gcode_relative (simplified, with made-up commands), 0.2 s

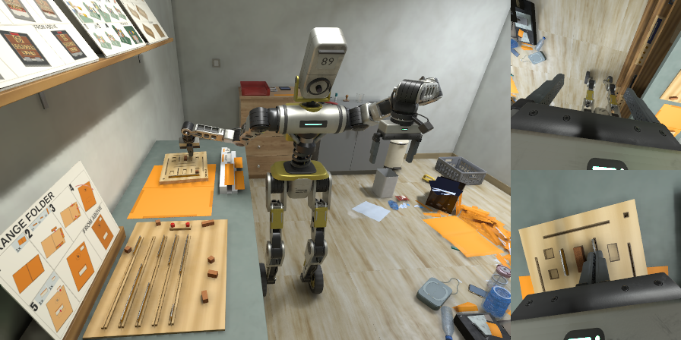R -300 -594 896, -41 -6 -91, -11 99 -1, 3. L 464 156 1226, 0 0 -100, 0 -100 0, 110. Base. Camera 1208 -337 1603, -87 7 -48, 8 100 2

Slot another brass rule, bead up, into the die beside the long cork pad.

T1 G91 G1 X-0.8 Y2.4 Z-0.1 A0.0 B0.0 C0.0 S0.0
